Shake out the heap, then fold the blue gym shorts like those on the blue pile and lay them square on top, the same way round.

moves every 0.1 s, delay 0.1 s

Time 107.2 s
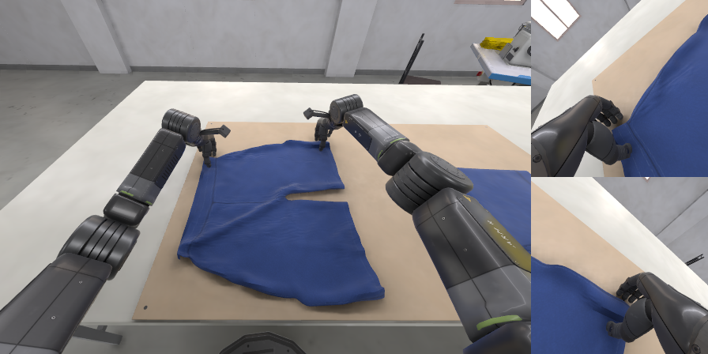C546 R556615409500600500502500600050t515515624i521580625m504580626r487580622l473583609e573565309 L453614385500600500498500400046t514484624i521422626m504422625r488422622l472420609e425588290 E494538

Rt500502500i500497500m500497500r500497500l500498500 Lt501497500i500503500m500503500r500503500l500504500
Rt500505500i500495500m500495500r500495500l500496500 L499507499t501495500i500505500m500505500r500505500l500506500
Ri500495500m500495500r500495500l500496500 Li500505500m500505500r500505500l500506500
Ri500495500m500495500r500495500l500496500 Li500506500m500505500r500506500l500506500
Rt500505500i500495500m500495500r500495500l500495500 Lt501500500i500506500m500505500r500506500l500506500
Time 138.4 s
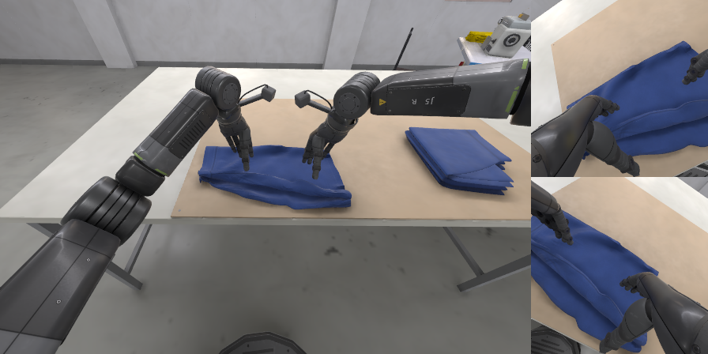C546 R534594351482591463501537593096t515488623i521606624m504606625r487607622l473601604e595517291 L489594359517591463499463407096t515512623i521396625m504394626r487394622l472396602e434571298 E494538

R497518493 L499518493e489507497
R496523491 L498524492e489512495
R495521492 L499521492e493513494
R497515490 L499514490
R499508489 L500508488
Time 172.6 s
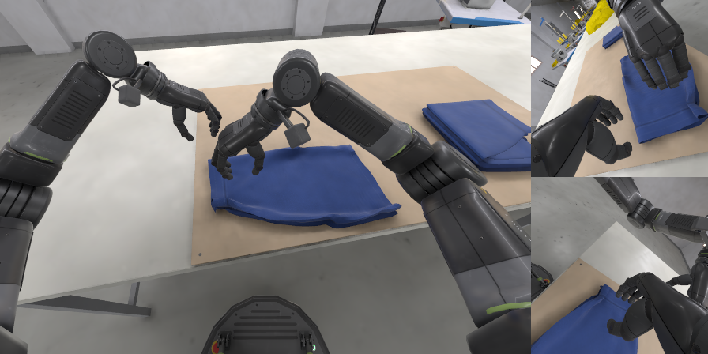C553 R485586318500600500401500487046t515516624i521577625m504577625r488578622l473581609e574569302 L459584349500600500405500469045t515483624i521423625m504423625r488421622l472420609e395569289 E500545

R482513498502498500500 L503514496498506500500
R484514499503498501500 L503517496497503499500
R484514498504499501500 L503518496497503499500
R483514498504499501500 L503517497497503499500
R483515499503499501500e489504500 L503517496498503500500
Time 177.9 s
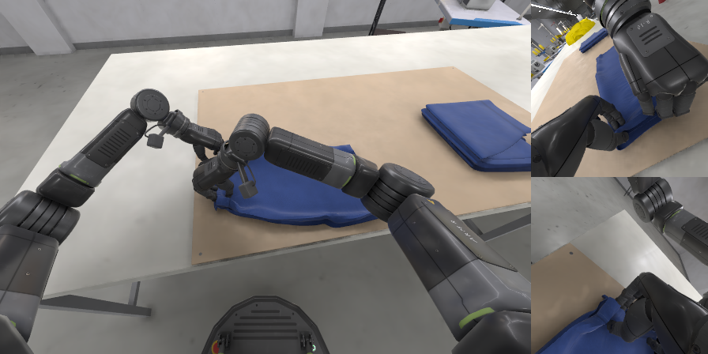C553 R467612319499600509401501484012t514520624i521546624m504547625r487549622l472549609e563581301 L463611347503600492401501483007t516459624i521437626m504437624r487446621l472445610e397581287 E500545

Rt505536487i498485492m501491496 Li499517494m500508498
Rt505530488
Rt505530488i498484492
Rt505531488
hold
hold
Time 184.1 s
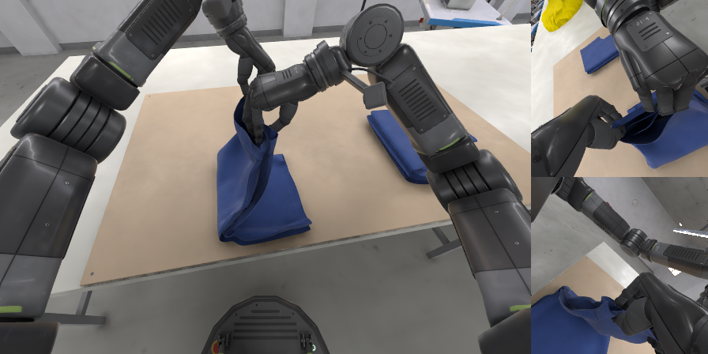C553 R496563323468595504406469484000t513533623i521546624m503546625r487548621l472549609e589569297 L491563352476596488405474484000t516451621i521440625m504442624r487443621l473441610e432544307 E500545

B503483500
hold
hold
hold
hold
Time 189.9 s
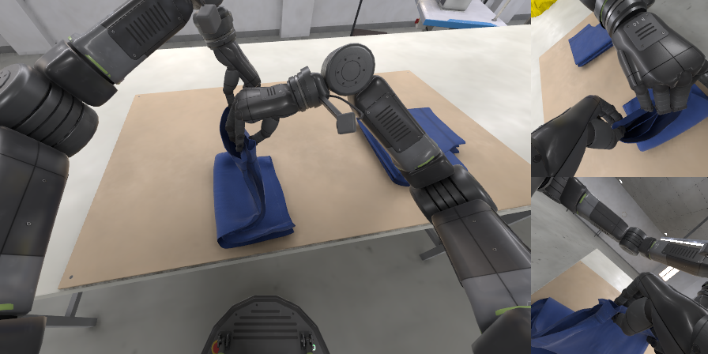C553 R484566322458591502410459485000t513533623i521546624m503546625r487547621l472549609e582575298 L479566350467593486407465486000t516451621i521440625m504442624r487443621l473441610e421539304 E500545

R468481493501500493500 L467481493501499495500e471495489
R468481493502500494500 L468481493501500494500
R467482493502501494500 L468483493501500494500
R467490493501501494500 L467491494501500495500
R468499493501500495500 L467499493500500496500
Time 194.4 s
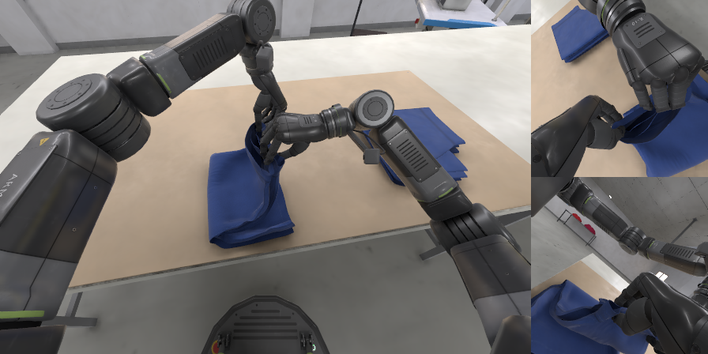C553 R503584325442581499420442487000t513533623i521546624m503546625r487547621l472549609e597591281 L497584353455588484413453486000t516451621i521440625m504442624r487443621l473441610e443543308 E500545

R511518501500500503500 L512518501500500502500e516505499
R511519501500500503500 L511518501
R512518501499500503500 L511517501500500501500
R512518501499500503500e504508489 L511518501500500501500
R511518501500500503500e504507490 L511518501500500502500
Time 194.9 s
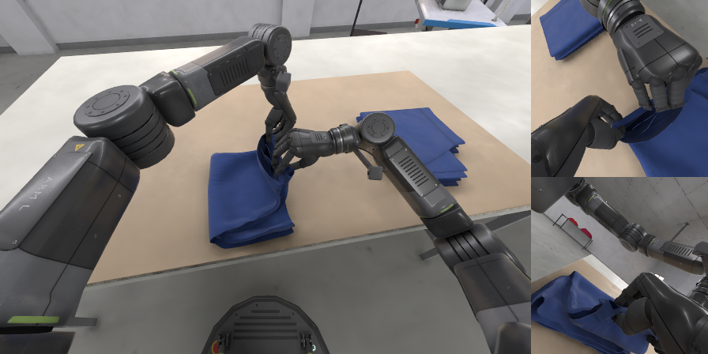C553 R509594326437577498423437488000t513533623i521546624m503546625r487547621l472549609e600597274 L504594354452586483414450486000t516451621i521440625m504442623r487443621l473441610e451547308 E500545

R511518501500500503500e502508490 L511518501
R509515501499500503500e501507492 L509515500
R508512501499500502500 L507511500
R507510500500500501500 L506509500
R507510500500500501500 L507509500
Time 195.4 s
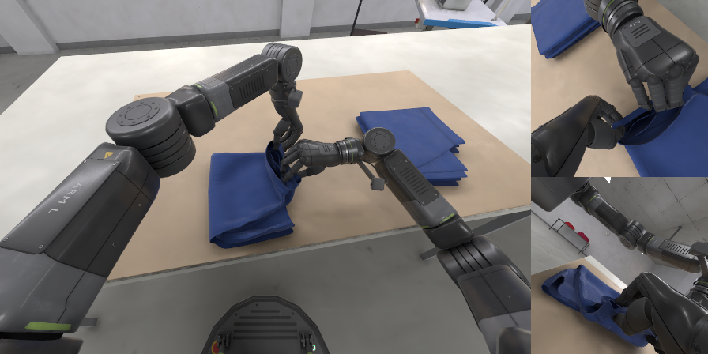C553 R514602327433574498426433488000t513533623i521546624m503546625r487547621l472549609e601600269 L509602355451586483415449486000t516451621i521440625m504442623r487443621l473441610e458551307 E500545

R507510500500500501500 L507510500
R506509500500500501500 L506510500
R503505500500500501500 L503506500
hold
R499499499
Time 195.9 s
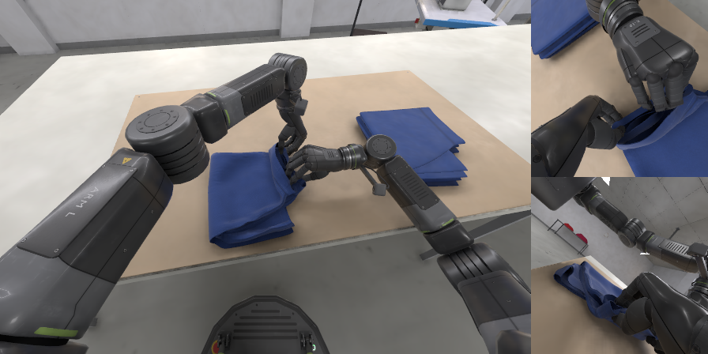C553 R517606327432573498428432489000t513533623i521546624m503546625r487547621l472549609e601602267 L512607355451586483415449486000t516451621i521440625m504442623r487443621l473441610e463553306 E500545

hold
hold
R501500500 L501499499
R504502500 L504501499500500499500
R506503500 L506502500501500498500
R507503500 L506502500501500497500
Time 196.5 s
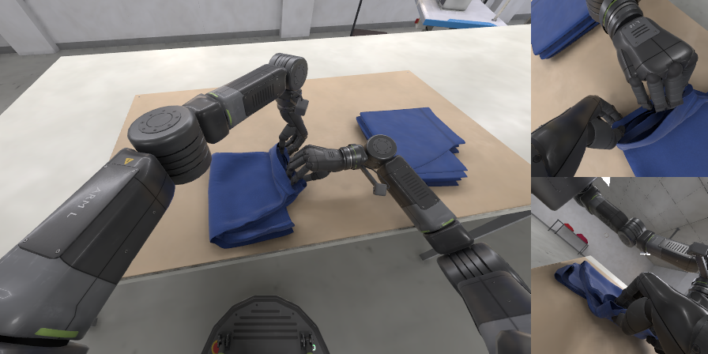C553 R518607328432573498428432489000t513533623i521546624m503546625r487547621l472549609e601602267 L513607356452586483415450486000t516451621i521440625m504442623r487443621l473441610e465553305 E500545

L503501499
R501499499
hold
hold
Rt505529488i498484492m502492495 Lt503480489
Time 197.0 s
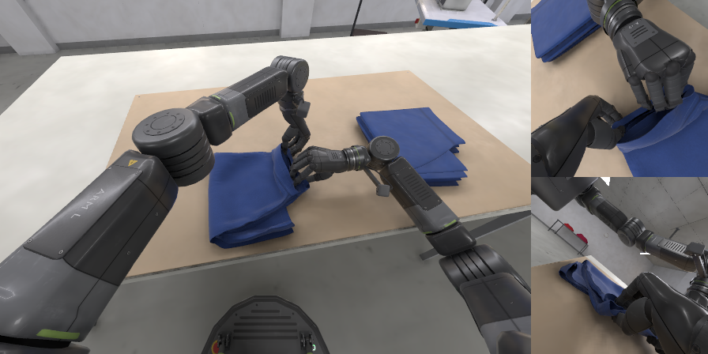C553 R520608328432573498428432489000t513533623i521546624m503546626r487547621l472549609e601602266 L515608356454587484414452486000t516451621i521440625m504442623r487443621l473441610e465553305 E500545

Rt504520493i499494496m501499497r500506501l499506501 Lt502490494i500510496m500500499r500497500l500497500
Rt503504499i500509501m500512499r499513501l499514501 Lt500509501i500500499m500495501r500492500l500493500
Rt502494501i500514500m499516500r500514500l500518500 Lt499521503i500494500m500492502r500491500l500491500
Rt502491502i500516501m500512500r501515500l501512499 Lt499523504i500493501m500492502r500493500l500493500
Rt501490502i500515500m500510500r501508500 Lm500496501r500496500
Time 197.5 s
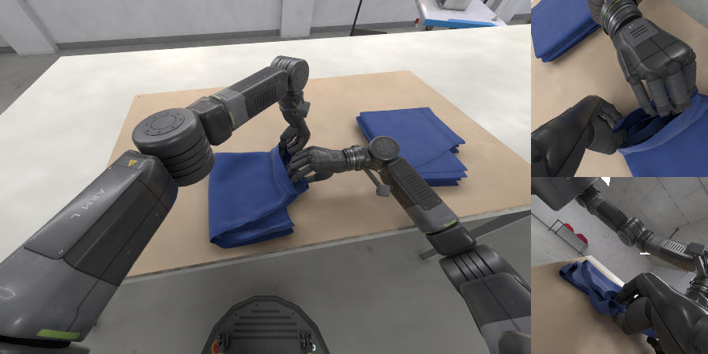C553 R520608328432573498428432489016t515530624i521560625m504562625r487562622l472566610e601602266 L515608356454587484414452486018t515468624i521435625m504434625r487434621l473432610e465553305 E500545

Rt500496501i500507500m500505500r500505500l500503500 Lt500506501i500498500
Lt500501500
Rt500501499i500499500l500502500
hold
Rt500501500
hold
Rt500503500i500499500m500499500r500495500l500495500
R500498500t501508498i500496499m500497499r500494500l500494500 L500498499
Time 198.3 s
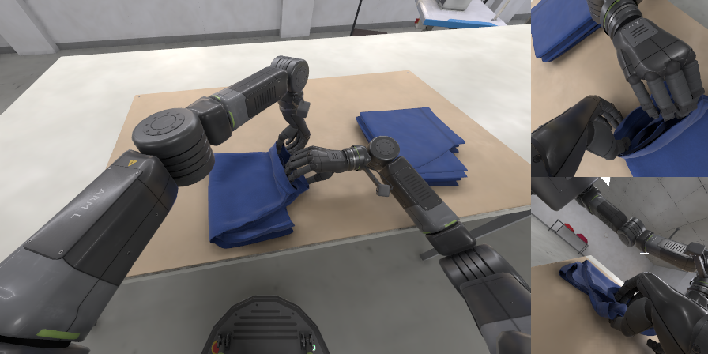C553 R520608328432573498428432489024t515527624i521567625m504567625r487566622l472568609e601602267 L515608356454587484414452486025t515473624i521433625m504433625r487433621l473431610e465553305 E500545

R504496500500500499500t500506499i500497500 L504496500500500497500
R508494501500500498500t500502500i500499500m500499500 L508493500501500494500
R510493501501500497500t500498500r500499500l500499500 L509493500502500493500
R510493501t500498500m500499500r500498500l500498500 L509493500502500493500
R510493501500500498500m500499500 L509493501501500493500
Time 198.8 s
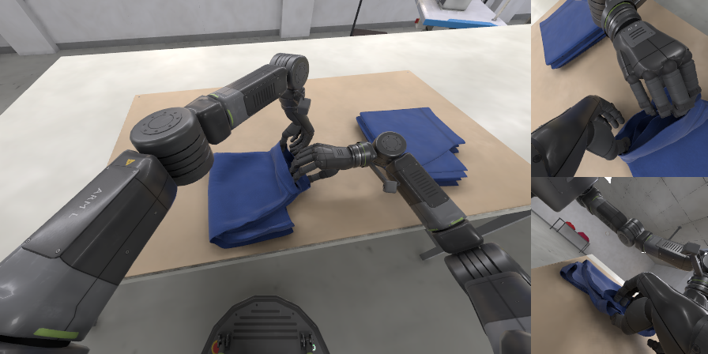C553 R524605329434575499426434488019t515531623i521564625m504565625r487561622l472563609e604599267 L519606357462591485410460485025t515473624i521433625m504433625r487433621l473431610e464553305 E500545

R511491500500500496500 L508491500501500492500
R509482497501499491500t500499500 L502481498502500491500e478494504
R507473493502499487500t500496501i500502501m500503501r500508500l500508500 L494472496503500489500e462488507
R506468492502499484500 L489466495504500488500e458488506
R507468491501499484500i500502500m500502500 L490467494504500488500e463493504
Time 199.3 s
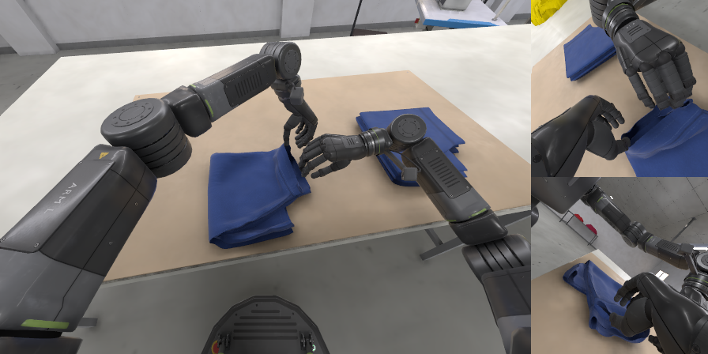C553 R530596327448585499415448486023t515528624i521566626m504566626r487565622l472568609e609590270 L520596356478597489404477484025t515473624i521433625m504433625r487433621l473431610e450550308 E500545

R507467492501499484500 L492467495504500488500e467496501
R507471493501500486500 L493471495503500490500e474496500
R504482495501500491500 L495481497501500494500
R501494497
L499499499
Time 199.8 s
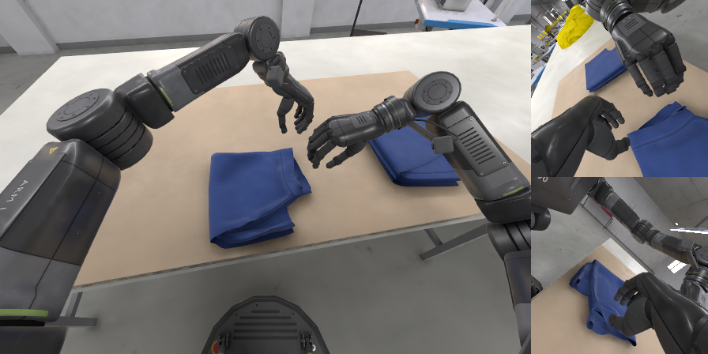C553 R534585324466594500407466485025t515527624i521567625m504566625r487567622l472570609e612580275 L518584355492599493402491484025t515473624i521433625m504433625r487433621l473431610e440548308 E500545

R499499500
hold
hold
R498498499
hold
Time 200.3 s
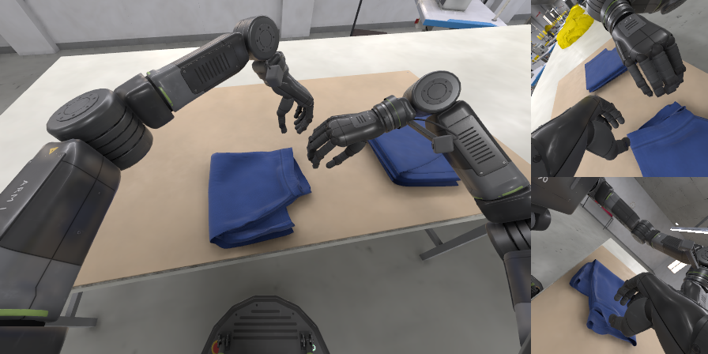C553 R534585325466594500407466485025t515527624i521567625m504566625r487567622l472570609e612580275 L518584355492599493402491484025t515473624i521433625m504433625r487433621l473431610e439548308 E500545

hold
R496499498 L497499499t500501500i500499500m500499500r500499500l500498500
R482500491500500496500t500494500i500506500m500506500r500506500l500505500 L484499496501500498500t500506500i500494500m500493500r500494500l500493500
R466500484500499493500t500490500i500510500m500511500r500510500l500510500 L469500492502500496500t500510500i500490500m500490500r500490500l500489500
R457499480500499491500t500491500 L460500490503500495500
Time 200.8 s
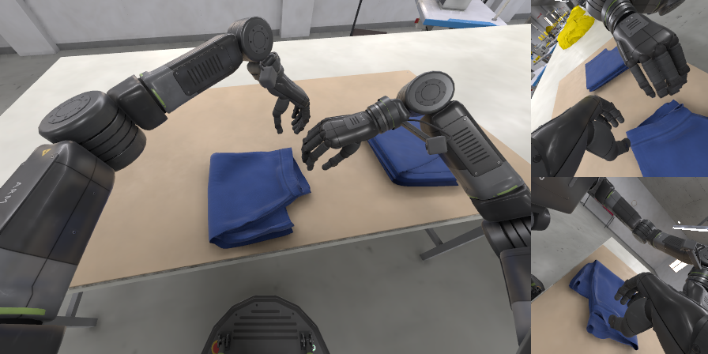C553 R526586322470595500406470485036t515522624i521572625m504572625r487573622l472575610e608580278 L512585354494600494402494484036t515479624i521427625m504427625r487427622l473424610e430550307 E500545

R457499480500500491500e482494520 L460500490503500495500
R459499480500500492500e480492521 L462500491502500496500
R460500480500500492500 L463500491502501496500
R459500480500500492500 L463501491502501496500
R458500480501500491500 L462500491502500495500e463507482
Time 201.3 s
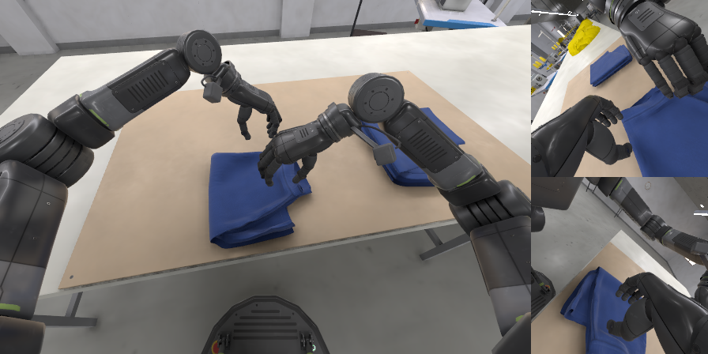C553 R505586312486599499402486485045t515517624i521577625m504577625r487577622l472579609e597577290 L492585350503600499401503484045t515483624i521423625m504423625r487422622l473420610e409555301 E500545

R458500480501499492500 L462500490501500495500e465505480
R459501481500499492500 L462501491501500496500
R465503484500500493500 L470504492501500497500
R471507488501500494500 L477509494501500497500
R475509489502500495500 L481511495501500497500
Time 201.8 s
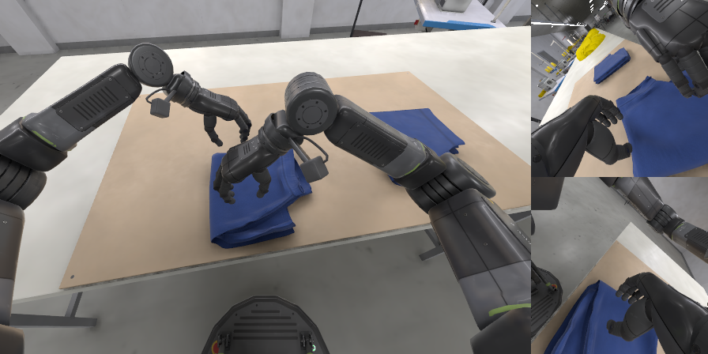C553 R487589304501600500401501484045t515517624i521577625m504577625r487577622l472579609e579573300 L476588346510599502402511484045t515483624i521423625m504423625r487422622l473420610e394559291 E500545

R475509490502500495500 L481510495500500497500
R474509489501500495500 L481510494500500497500
R474509489501500494500 L481511495
R475509489501500494500 L481511495501500498500
R477509491501500495500 L482510495501500497500
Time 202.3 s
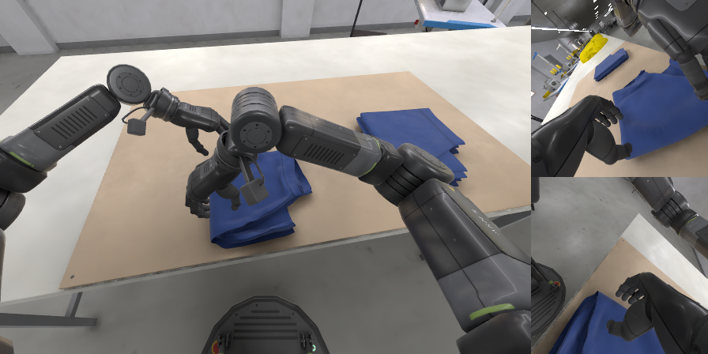C553 R473594299512599502402512484045t515517624i521577625m504577625r487577622l472579609e563571304 L465594344515599503403516484045t515483624i521423625m504423625r487422622l473420610e386564283 E500545

R486505494 L489506496
R495501497501500499500
hold
R502499499
hold
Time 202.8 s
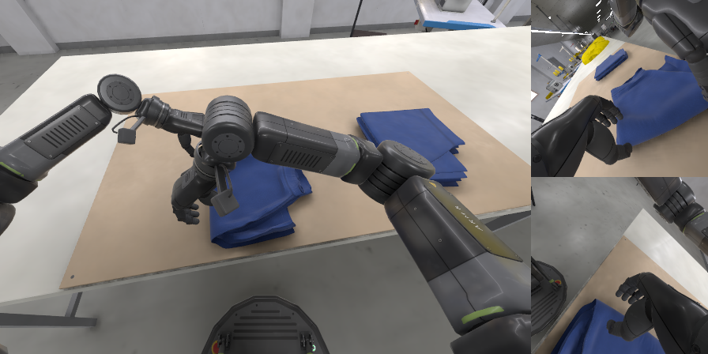C553 R469596298514599502402515484045t515517624i521577625m504577625r487577622l472579609e558570304 L463596343517598503403518484045t515483624i521423625m504423625r487422622l473420610e384565281 E500545

hold
R502499499 L501499499
R503499499 L503499500
hold
hold
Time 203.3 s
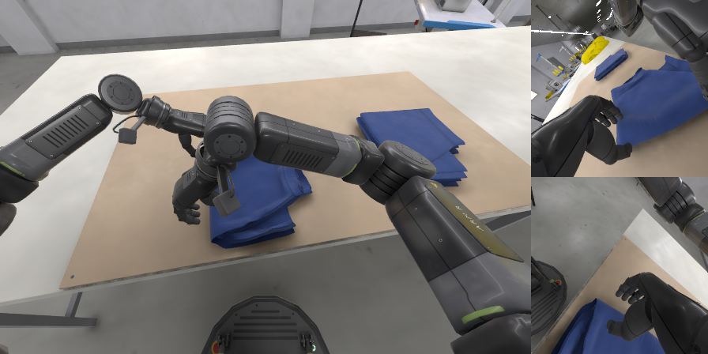C553 R470596297514599502402515484045t515517624i521577625m504577625r487577622l472579609e559570304 L463596344517598503403517484045t515483624i521423625m504423625r487422622l473420610e385565281 E500545

R501499499
hold
R501504499t500497500i500503500m500502500r500503500l500503500 L501504499t500503500i500497500m500497500r500497500l500498500
R502515500 L502514499
R502524500500500499500m500502500 L503524499500500499500i500498500e500508498
R502527501 L503527499
R501523501 L502522499500500499500
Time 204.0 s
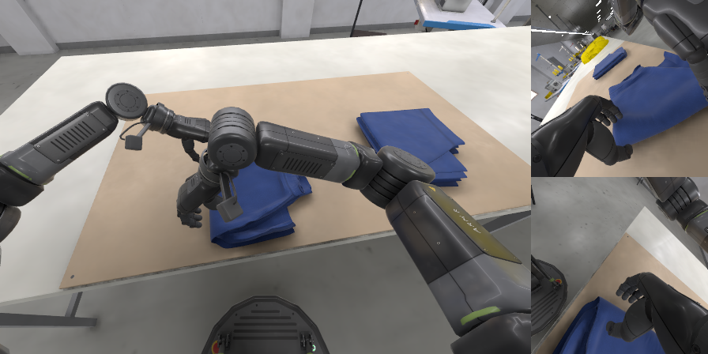C553 R470603298515599502403515484050t515514624i521580625m504580625r487580622l472582609e560575303 L464603344518598503403518484050t515486624i521420625m504420625r487420621l473418610e385568280 E500545

R502515500 L503515499
R502509499 L503509499
R502507499 L502508499
R502508499 L502508500
R502508499 L502508500m501500500
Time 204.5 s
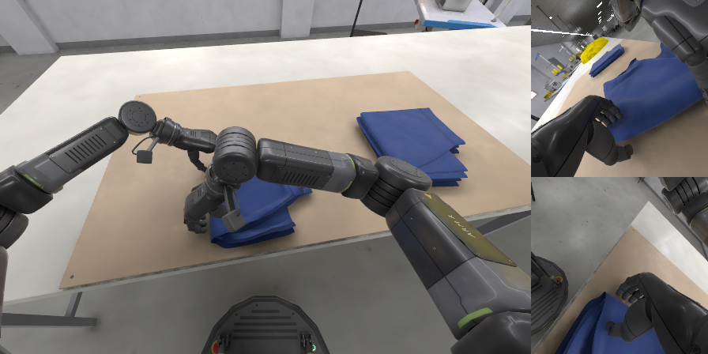C553 R471610298515599502402515484051t515514624i521580625m504580625r487580622l472582609e562578302 L464610344519598503403519484051t515486624i521420625m504420625r487419621l473418610e386571280 E500545

R502506499 L502508499
hold
hold
Rt500505500i500497500m500496500r500496500l501497500 Lt500496500i500504500m500504500r500504500l500502500
Rt500506500i500496500m500495500r500495500l501496500 Lt500495500i500505500m500505500r500505500l500503500
